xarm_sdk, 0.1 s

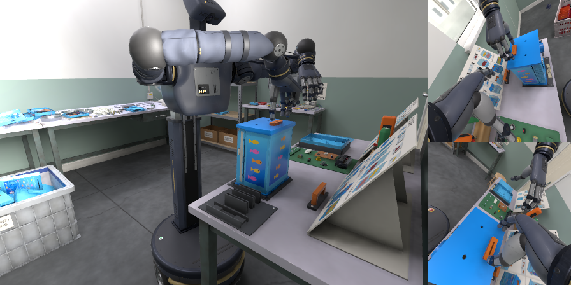R 453 60 257, -1 0 -100, -22 97 0, 72, tips 15 3 124, 24 91 126, 7 90 125, -10 40 66, -22 39 60. L 401 251 288, 0 0 -100, -72 70 0, 96, tips 15 32 110, 21 -126 111, 4 -127 111, -12 -127 108, -30 -122 87. Base. Camera 914 -519 381, -79 54 -30, 57 82 -1
right.set_servo_cartesian([453.3, 59.7, 256.6, -179.9, -0.3, -167.2])
right.set_gripper_position(637)
right.move_thumb(15.5, 3.4, 124.5)
right.move_index(23.7, 90.5, 125.8)
right.move_middle(6.6, 90.1, 125.5)
right.move_ring(-9.7, 40.3, 65.7)
right.move_little(-21.7, 38.7, 59.9)
left.set_servo_cartesian([401.3, 251.2, 288.3, 179.9, -0.1, -134.1])
left.set_gripper_position(850)
left.move_thumb(15.1, 32.3, 110.4)
left.move_index(21.4, -125.5, 110.9)
left.move_middle(4.5, -126.8, 111.4)
left.move_ring(-12.0, -126.8, 108.5)
left.move_little(-30.0, -122.1, 86.9)
base.move(0.0, 0.0, 0.0)

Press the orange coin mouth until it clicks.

right.set_servo_cartesian([448.9, 80.6, 253.5, -179.8, -0.1, -167.1])
right.set_gripper_position(636)
right.move_thumb(15.5, 3.0, 124.4)
right.move_index(23.7, 90.2, 125.8)
right.move_middle(6.5, 90.3, 125.5)
right.move_ring(-9.7, 40.4, 65.3)
right.move_little(-21.5, 38.8, 60.0)
left.set_servo_cartesian([401.5, 251.9, 288.1, 179.9, -0.1, -134.1])
left.move_thumb(15.0, 32.1, 110.4)
left.move_index(21.5, -125.5, 111.0)
left.move_middle(4.5, -126.6, 112.1)
left.move_ring(-12.0, -126.7, 108.5)
left.move_little(-30.1, -122.3, 86.8)
